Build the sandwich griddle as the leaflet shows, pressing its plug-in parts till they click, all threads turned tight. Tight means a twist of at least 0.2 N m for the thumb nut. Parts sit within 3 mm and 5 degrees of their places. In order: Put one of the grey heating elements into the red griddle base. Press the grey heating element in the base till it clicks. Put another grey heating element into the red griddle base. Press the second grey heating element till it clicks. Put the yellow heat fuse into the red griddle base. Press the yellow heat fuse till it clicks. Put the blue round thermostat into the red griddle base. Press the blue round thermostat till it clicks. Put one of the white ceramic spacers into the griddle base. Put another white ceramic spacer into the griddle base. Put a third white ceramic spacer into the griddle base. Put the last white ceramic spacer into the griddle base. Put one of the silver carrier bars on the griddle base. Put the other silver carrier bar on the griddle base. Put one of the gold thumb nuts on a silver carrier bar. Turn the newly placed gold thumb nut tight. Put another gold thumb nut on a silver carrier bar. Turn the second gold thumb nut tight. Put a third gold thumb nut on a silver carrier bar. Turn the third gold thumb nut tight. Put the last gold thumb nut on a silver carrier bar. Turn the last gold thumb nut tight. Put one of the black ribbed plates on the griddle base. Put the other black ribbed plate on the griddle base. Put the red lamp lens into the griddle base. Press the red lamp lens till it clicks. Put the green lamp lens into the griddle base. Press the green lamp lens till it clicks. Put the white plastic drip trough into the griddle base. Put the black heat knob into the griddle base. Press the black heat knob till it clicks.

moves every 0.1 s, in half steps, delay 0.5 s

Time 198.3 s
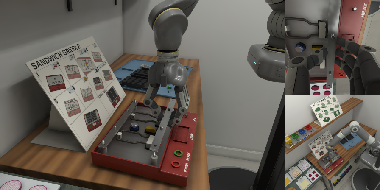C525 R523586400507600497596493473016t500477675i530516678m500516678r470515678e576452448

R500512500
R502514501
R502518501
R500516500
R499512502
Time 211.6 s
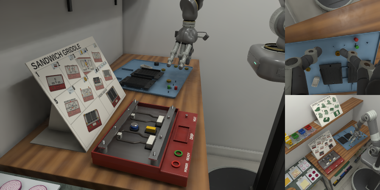C525 R558580532500600499446499416042t500463676i530624657m500529678r470625657e601434490

R531518610502506499500m500502500r500503497
R524536589502506499500r500503497
R517550567i500502498
R510548540r500503497
R505536520r500503497
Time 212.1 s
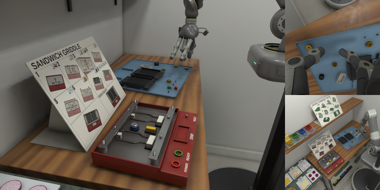C525 R568580569500600499439499421034t500468676i530623658m500526678r470619662e598441506

R501518504
Rr500505496
R500500500
Rr500506495
Rr500505496
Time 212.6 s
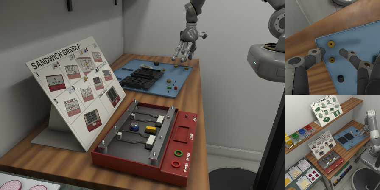C525 R572591585501600500437500423036t500469676i530623659m500528678r470616664e594451520

Rr500505496
R501504498
R501516498
R501530498498500501500r500502498
R501540498
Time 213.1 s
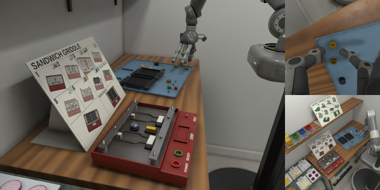C525 R572592585500600500437500423036t500469676i530623659m500528678r470621660e594451520

R500540500
R501534498
R500524500
hold
hold
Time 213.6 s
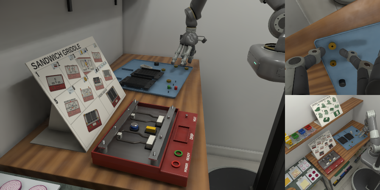C525 R572596585500600499437499423036t500469676i530623659m500528678r470623659e593454523

hold
Rt500504500i500502498m500496500r500502498
hold
Rm500496500
Rt500504500m500496500
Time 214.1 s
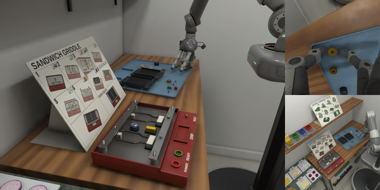C525 R572603585500600500437500423035t500470675i530623659m500528678r470623659e592457525

Rm500496500
Rt500504500m500496500
Rt500504500m500496500
Rt500499500m500499500
Rt500503499i500501499m500494498r500501499
Rt500506498i500498502m500489496r500497502
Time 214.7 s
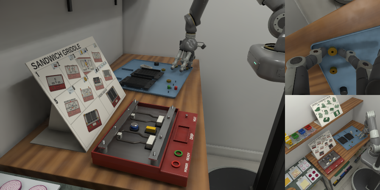C525 R572603585500600500437500423026t500474675i530622660m500523678r470622659e592457525

Rt500509497i500494505m500487495r500493505
Ri500492506r500492506
Rt500510497i500492506r500495503
Ri500494504r500498501
Ri500498501m500488496
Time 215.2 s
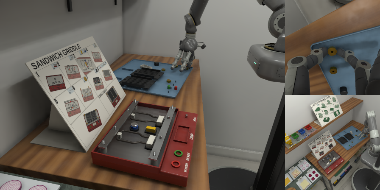C525 R572603585500600500437500423021t500475675i530621661m500519677r470620661e592457525

R500496500r500503498
R500484500
R499466496
R493446486e505468464
R485430469500496500500e508456448
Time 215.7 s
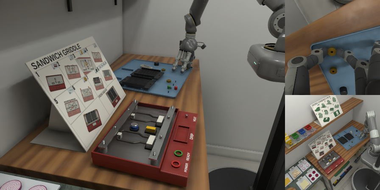C525 R572603585500600500437500423019t500476675i530607671m500519677r470605672e592457525

R475420446500490500500
R466424425501484498500
R459446406501478498500
R450470394498470499500i500504497r500503498
R447488387498466499500
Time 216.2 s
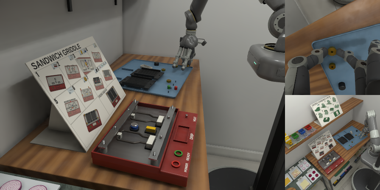C525 R571594583499600500437499422019t500477675i530603673m500519677r470605672e594450518

R449498387498466499500
R450502385500464500500
R448500385500464500500e494490451
R447500387498464499500
R447500387498466499500
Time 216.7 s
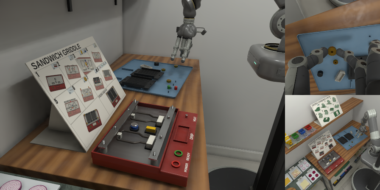C525 R560579559499600500455500411019t500477675i530602674m500519677r470605672e599438500

R449500387498466499500
R449500387500464500500
R447500387499464502500
R448500385498464501500
R447498387498464499500
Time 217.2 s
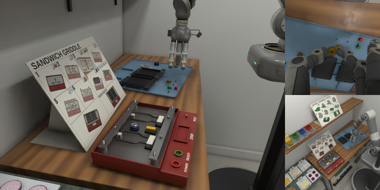C525 R544579524500600500490500400019t500477675i530601674m500519677r470605672e598435487

R447500387500466500500e477510461
R447500387499466502500e475512460
R450500385498464501500e472514464
R449500387498464499500e470518465
R447500387500464500500
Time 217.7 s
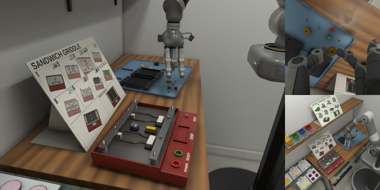C525 R532579495500600500522500402019t500477675i530601674m500519677r470605672e594436478

R449500387500466500500
R450498385499464502500
R449500387499464502500
R447500389498466501500
R447500387498466501500
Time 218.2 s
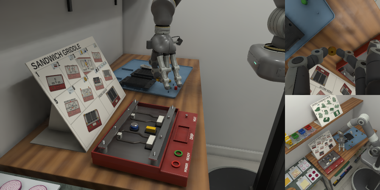C525 R517579464501600500553500415019t500477675i530601674m500519677r470605672e586441467

R449500387499464502500e463544453
R449500387499464502500e462550447
R448500385499464502500
R447500387499464502500
R449500389499466502500
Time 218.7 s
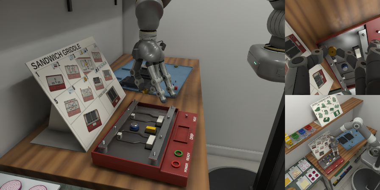C525 R503579432500600500578500438019t500477675i530601674m500519677r470605672e575450456

R452500392498468501500
R454502399498470501500
R457510412499474502500
R465518429499478502500
R477524455
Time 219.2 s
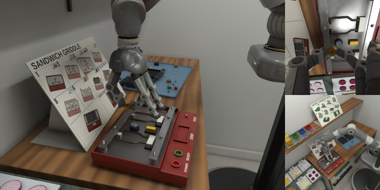C525 R489579401500600500595500468019t500477675i530601674m500519677r470605672e564467442

R489522478
R495512495498500501500
hold
R498498499499500502500
R500498500
